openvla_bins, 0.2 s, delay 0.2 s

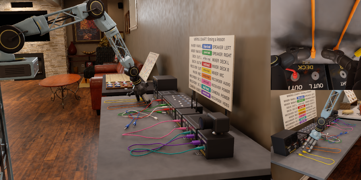R 86 99 1795, 40 82 40, -30 -29 91, 22, tips 0 -23 157, 30 118 163, 0 22 160, -30 125 157. Camera 469, -3 -98 -20

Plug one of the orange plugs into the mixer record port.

128 128 127 128 128 128 18 128 128 128 128 128 128 128 126 128 128 128 128
